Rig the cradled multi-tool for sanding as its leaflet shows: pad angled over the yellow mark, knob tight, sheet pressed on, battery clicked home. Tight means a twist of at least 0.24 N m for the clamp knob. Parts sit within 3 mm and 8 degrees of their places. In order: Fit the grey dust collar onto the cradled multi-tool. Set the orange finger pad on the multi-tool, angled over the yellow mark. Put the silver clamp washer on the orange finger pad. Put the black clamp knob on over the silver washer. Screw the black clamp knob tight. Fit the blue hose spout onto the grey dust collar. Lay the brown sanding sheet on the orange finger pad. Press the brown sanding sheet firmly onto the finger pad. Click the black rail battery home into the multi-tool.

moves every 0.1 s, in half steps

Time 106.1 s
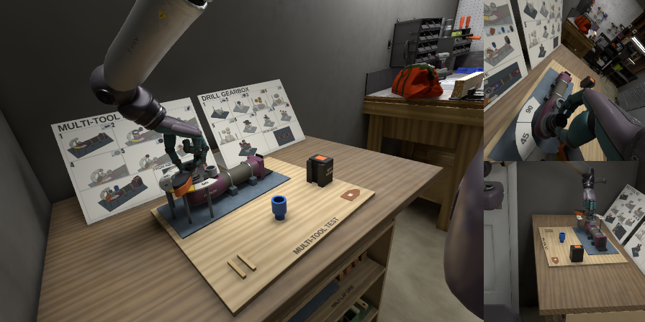C524 R460558384500600500583500556025t514526624i524567626m505566625r490542556l478541551e507463330

R502494500500496500500t500497500i500503500m500503500
R502492500500488500500t500495500i500505500m500505500
R502488498500468500500t501494500i500507500m501507500r500499504l500500501e508466488
R504490498500444500500t501496500i500505499l501497503
R504492498502408500500i500502500r499501505l501498505
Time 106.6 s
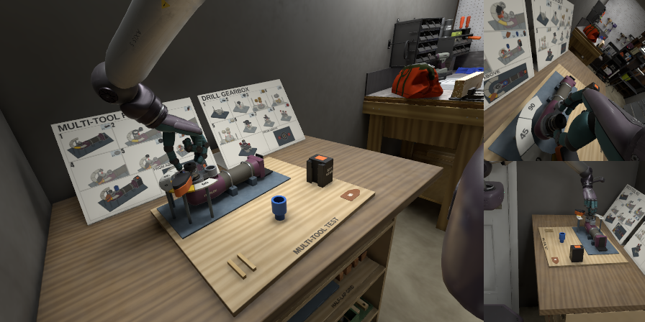C524 R460557384500600500572500570039t515519624i524574625m506573625r491540560l478539554e509459329

R504494498502376500500r499500505l501499503
R504496498500354500500l501500502
R506496496500344500500r500499503l500500502e572412503
R504500494500338500500l500500502
R506502492500342500500t500504501i500494500m500496501l500500503
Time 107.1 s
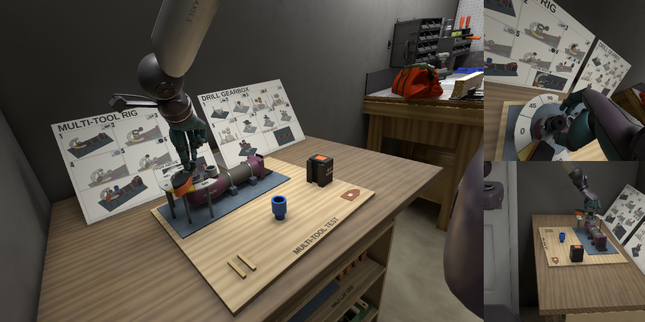C524 R460557385500600501485499599040t515519624i524574626m506574625r490540566l478539558e520442329

R506506492500360500500
R506508494500388500500t500504500i500494500m500495500
R506508496500430502500t500505500i500494500m500494500
R504504498500466502500t500505500i500499500m500494500
R504502498500492502500t500505500m500500499
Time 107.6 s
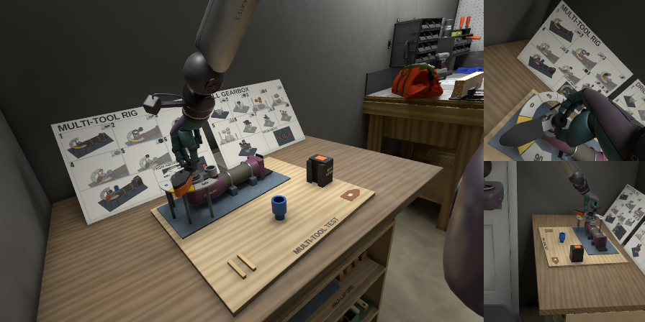C524 R460558384500600501433500574027t515526625i524569626m506567626r490540566l478539560e531439335

R502502498500508500500t500501500i499496499m500498499
R502502498500530500500t500507498i499491498m500494498r500500499l500500499
R502502498500556500500t501515496i498487497m500489497r500500497l501500497e459504471
R502502498500592500500t502521493i498486496m500487496
R502500500500624502500r500500497l501501497
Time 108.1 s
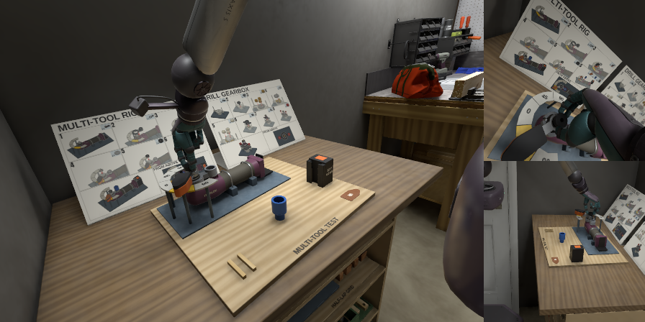C524 R460558384500600500457500590024t514527624i524566626m506566625r490540563l479539557e526439332

R502500500500648502500r500500497l501501497e423548469
R502500498500660500500t504521493m499489496r500500497
R502500498500664500500i498489497m499491496r500500497l500500498
R502500496498662500500
R502500496498642500500i498491497m500492497r500501497l500500498
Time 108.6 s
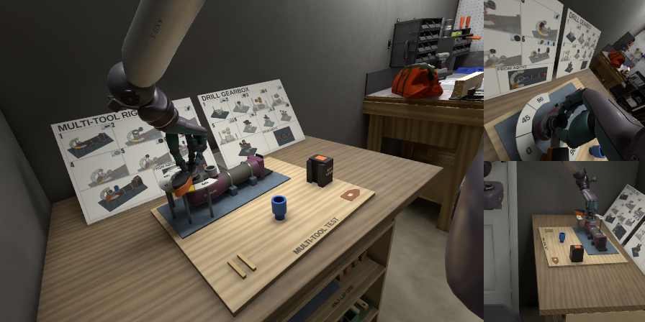C524 R460558384499600501553500585024t513526624i524564625m505564625r490540559l479540554e513451328

R502500494498614500500e448600509
R504500494500576498500
Rt505522494r500501499l500501499
R502500496500520500500
hold
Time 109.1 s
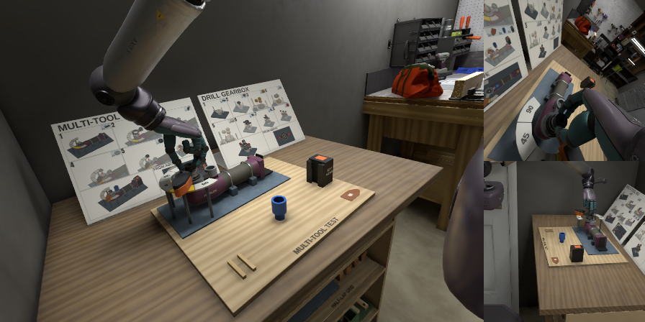C524 R460558384500600500583500556024t515527624i524566625m506565625r490541557l478541552e507463329

Rt503522493i498488497r499501499l500501499
hold
Rt502517496i499491498m500493498
R504498500t501506499i499497499m500497499r501500500
R504496500500500500500t500499500i500501500m500501500r501499501l500499501
R504494500500494500500t500497500i500503500m500503500
R502492498500486500500t500495500i500505500m500505500
R502490498500466500500t500494500i500507500m500508500r500499504l501498502
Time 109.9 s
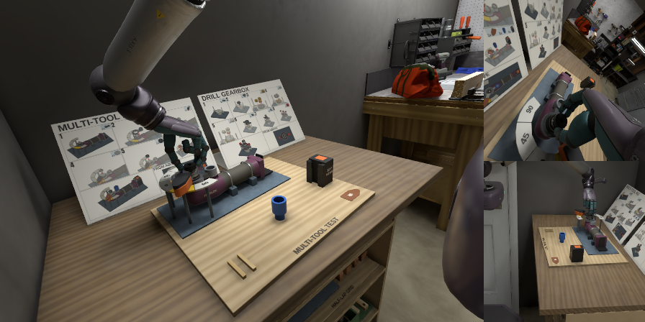C524 R460558384500600500582500557031t515523624i524570626m506569625r491541557l478541552e507462329

R504490498500444500500i499504500m500506500l501499505
R504492500500408500500t500498500m501503500r499500507
R504494500500376500500r499500505l500500503e552406489
R504496498500354500500l500499502
R506496494500344500500r500500502l500500502
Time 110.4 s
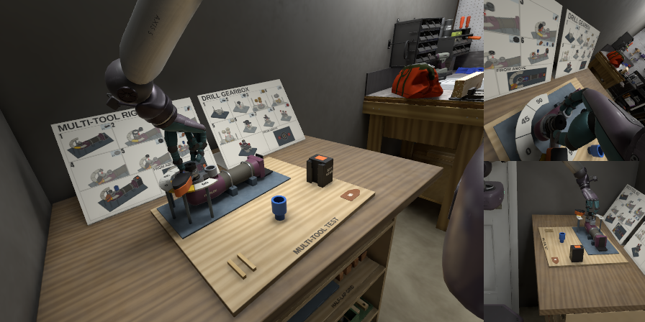C524 R460557385500600500536500593040t515519624i523574626m506574625r490540565l478539557e514448328

R506500492500340500500
R506502492500342500500t500505500i500494500m500495500l501500502e577450529
R506506492500360500500e569474539
R506508494500388500500t500505500i500494500m500495500e561492545
R504508496500428502500t500504500i500494500m500495500e541504537
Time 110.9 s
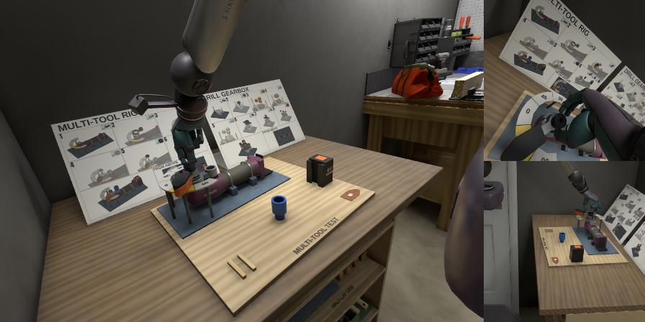C524 R460558384501600501444500583030t515524624i524569626m507569625r490540566l479539560e528439333

R502504498500466502500t500504500i500498499m500495500e520506522
R502502498500492502500t500504500m500501500
R502502496498508500500t500503499i500495499m500498499
R502502498498530500500t500510497i499490498m500494498r500500498l500501498
R502502498498556500500t501517495i498486497m500489496r500500497l500500497
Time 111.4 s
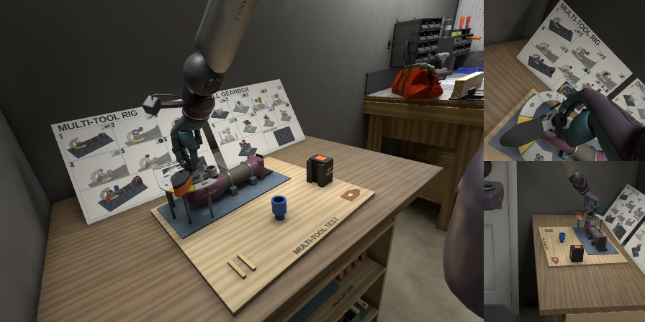C524 R461558384500600500435500576025t515528624i524568626m506568625r490540566l479539559e530439335

R500502498500592500500t502519494i498485496m499488496r500500497l501500497e439512459
R502500500500624500500r500500497l501500497
R502500500502648500500t504520494i498487496r500500497
R502500500502660500500i498488497r500500497l500500498
R504500498502664500500i498489497m500492497r500500497l500500498
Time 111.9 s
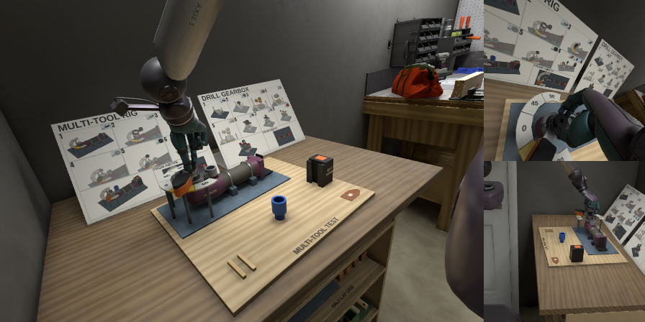C524 R460558384500600500504500600023t514526624i524565625m506565625r490540561l479539555e518444329

R504500496500662500500e424606497
R504500496500642500500t505522493i498490497r500501497l500501498
R502500496498616500500
R502500496498576500500
Rr500501499l500501499
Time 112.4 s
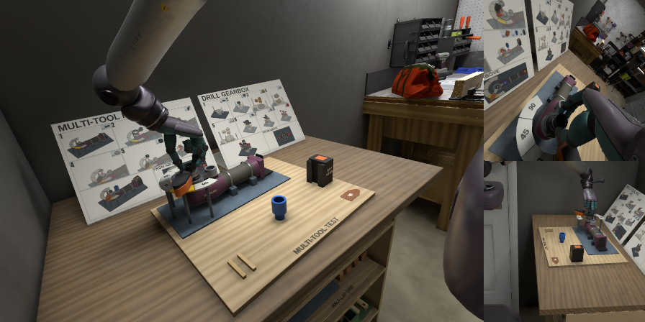C524 R460558384500600500579500562023t513527624i524565626m506565625r490541557l479540552e508461329

R504500496500520500500
hold
Rt505521494r499501499l500501499
hold
Rt503516496i498491498m500494498
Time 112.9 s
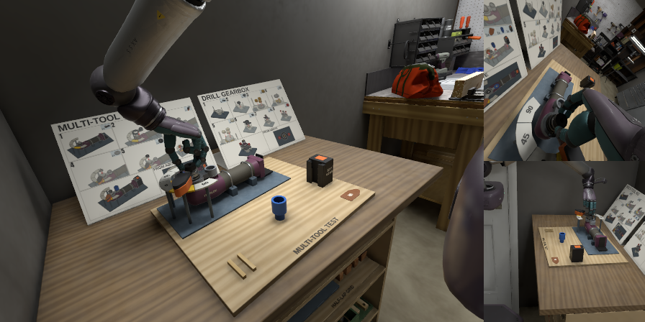C524 R460558384500600500583500555023t515527624i524566626m506565625r490542556l478542551e507463330

Rt501506499i499497499m500498499r501500500l500499500
R502498500500500500500t499499500i500501500m500501500r501499501l500499501
R502494500500494500500t499497500i500503500m500503500
R502490498500486500500t500495500i500505500m500505500
R502488498500466500500t500493500i500508499m500508500r500499504l500500501
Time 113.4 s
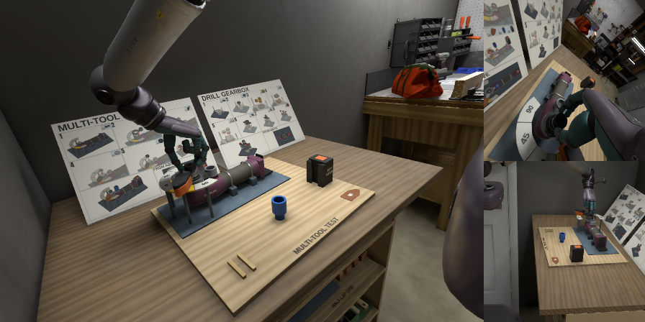C524 R460558384500600500582500557031t515523624i524569626m506569625r491541557l478541552e507462329

R504488498500442500500t500496500i500505499m500505500l501498505
R504492500500408500500i500502500r499501505e534422485
R504494500500376500500m501500500r499500505l500499502
R504496498500354500500l500500502
R506498496500344500500r500499503
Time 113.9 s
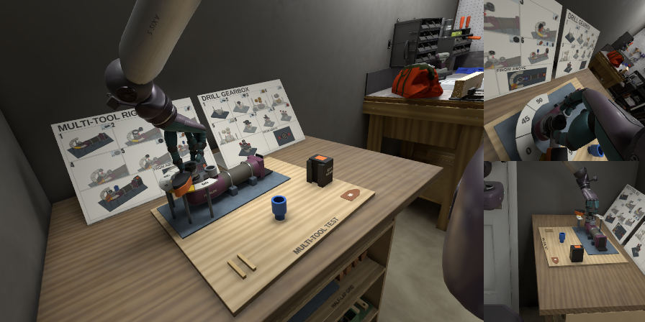C524 R460557385500600500537500593040t515519624i524574626m506574625r490540564l478539556e514448328

R506500494500340500500r500500502e576430515
R506504492500342500500t500505500i500494500m500496500l501500503
R506506492500360500500l501500502
R506508494500388500500t500505500i500494500m500496500
R506506496500430502500t500504500i500494500m500496500
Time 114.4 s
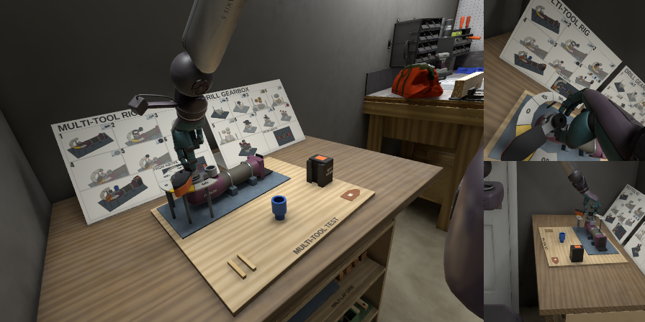C524 R460558384501600500444500583030t515524624i524569626m507570625r490540566l479539559e528439333

R504504498500466502500t500504500i500499499m500496500
R502502498500490502500t500504500i500500499m500501500
R502502496500506502500t500503499i499494499m500499500
R502502498500530500500t501510497i499489498m500494498r500500497l500500498
R502502498500556500500t502518495i498486497m499490497
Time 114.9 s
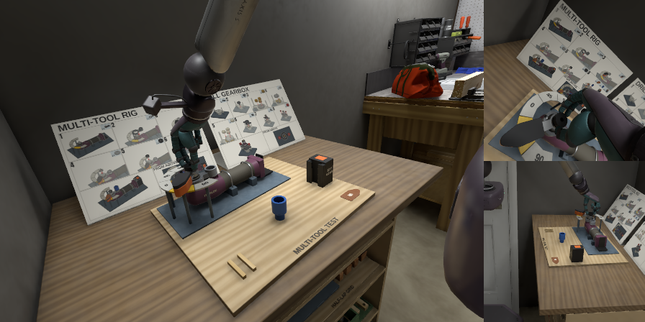C524 R460558384500600501435500576026t515527624i524568626m506568625r490540565l479539559e529439334

R502500500500592500500t502519494i498486496m499490496r500500497l501500497e443512461
R502500500500624500500t503519494r500500497
R502500500500648500500m500491497r500500497l501501498
R502500500500658500500t504520494r500500497l500500498
R504500498500662500500i498490497r500500497l500500498
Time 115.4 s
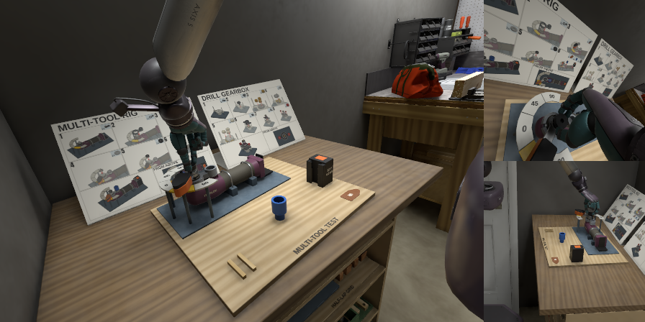C524 R460558384500600500505500600024t513526624i524565625m506566624r490540561l479540555e518444328

R504500498500660500500e426606499
R504500496500640500500m500493498r500501497l500501498
R504500496500614498500
R504500496500574498500t506522493l500501498
hold
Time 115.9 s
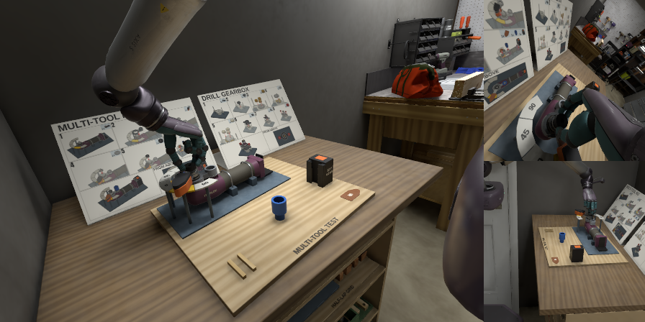C524 R460558384500600501579500561024t513527624i524565625m506566625r490541557l479541552e507461329

R504500498500518500500m500492497r500501499l500501499
R504500498
hold
Rt504520494i498488497r499502499
Rt503515496i499491498m500494498r500501499
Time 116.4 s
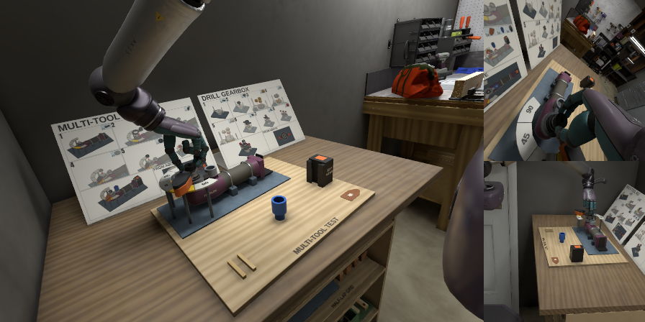C524 R460558384500600501584500555024t515527624i524566625m506566625r490542556l478542551e507463329

R504498500t501505499i499497499m500498499r500499500
R504496500t500499500i500501500m500501500
R504494500500494500500t500497500i500503500m500503500
R504490500500486500500t500496500i500505500m500505500
R504488500500466500500t500494500i499507500m500506500r500499502l500498504
R504488500500442500500t500496500i499505499r500499506l500499503
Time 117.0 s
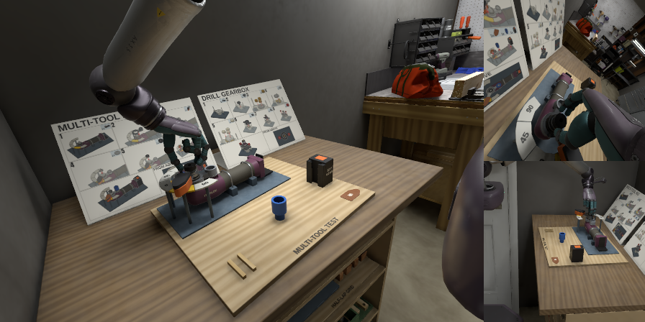C524 R460558384500600501580499560035t515522624i524572626m506572625r490541557l478541552e507461329

R504492500500408500500i500502500r500499505l501498506e534420485
R502494498500376500500l501499504e550406487
R504496498500354500500r500501504l500500503
R504498494500342500500l500500502
R506500494498338500500r500500502e576430515
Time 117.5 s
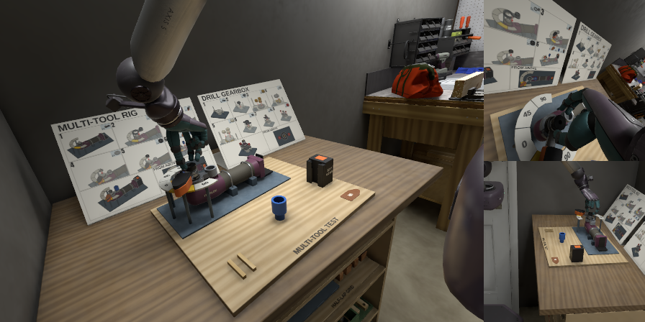C524 R460557385500600501517499599039t515520624i524574626m506574625r490541564l478539558e517445328

R504504492498340500500t500504501i500494500m500496501r500499502l501500502
R506506492500360500500
R506508494500388500500t500505500i500494500m500495500
R506506496500430502500t500506500i500494500m500494500
R504504498500466502500t500506500i500499500m500495500
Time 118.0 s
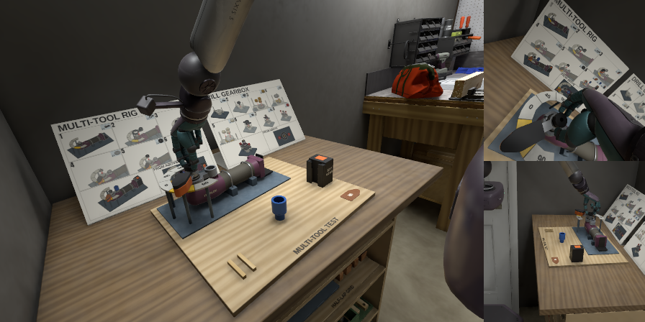C524 R461558384501600500436500577028t515525625i524568626m506568626r490540566l479539560e529439334

R502502498500492502500t500505500m500501500
R502502496500508502500t500507498i499493498m500497498r500501499l500500499
R500502498500530500500t501514495i498488497m500492496r500500497l500500497
R500502498500554500500t502520493i498485496m500488496
R500500500500592500500r500500497l501500497
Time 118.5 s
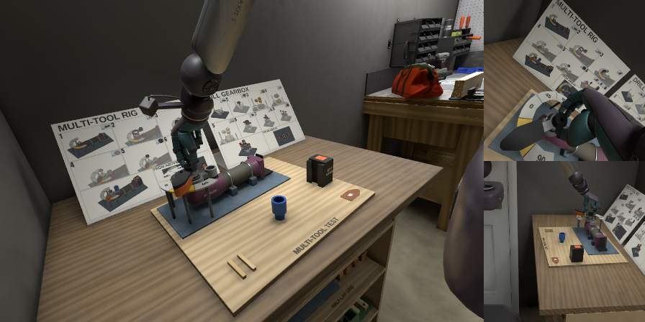C524 R460558384500600500441500581024t514528624i524567626m506567625r490540564l479539558e528439333

R502500500500624502500r500500497
R502500500500648502500t504520494i498488497r500500497l500500498e423548469
R502500500500660500500i498489497r500500497l500500498
R502500498500664500500
R502500496500662500500t506522493i498491497m500492497r500501497l500501498
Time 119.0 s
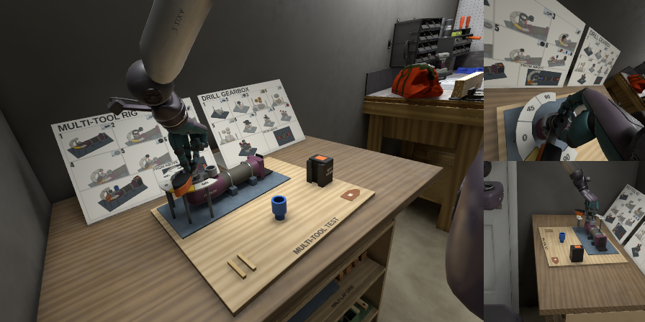C524 R460558384499600500525500597024t512526624i524564625m506565625r491540560l479540554e515447328

R504500496500642500500
R504500496498614498500
R504500496498574498500t507523493r499501499l500501498
hold
R504500498500518500500
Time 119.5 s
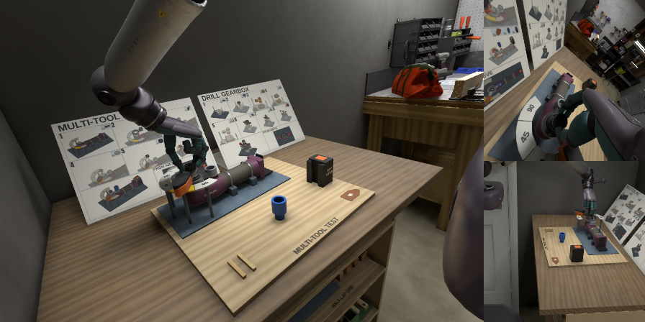C524 R460559384500600500581500558024t514527624i524565625m506566625r490541557l478541552e507463330

Rm499492497r500501499
R502500498
hold
R502500498500502500500t504517495i498492498m500494498r500501499
R504498500t501506499i499497499m500498499r500501500
